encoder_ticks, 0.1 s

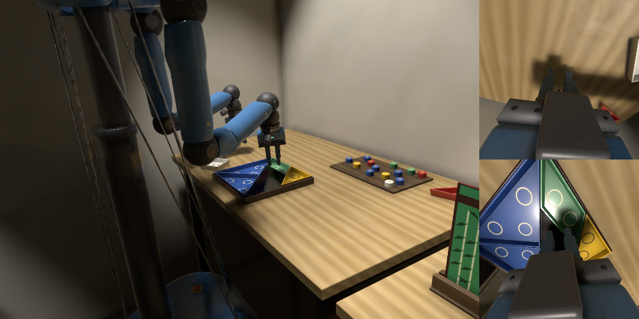R joints -22 -7 116 4 -100 -39, 388 -78 63, 12 12 -99, 88 -48 5, 22. L joints 7 -5 113 1 -102 -94, 423 257 58, 12 0 -99, -99 -6 -12, 22. Torso joints 716. Base. Camera -211 -1086 485, 39 86 -33, 89 -44 -9
1803,1965,3370,2092,910,1603,22,2133,1993,3334,2057,892,979,22,716,0,0,2048

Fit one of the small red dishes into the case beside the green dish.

1799,1986,3348,2055,851,1764,22,2133,1993,3334,2057,892,979,22,716,0,0,2048
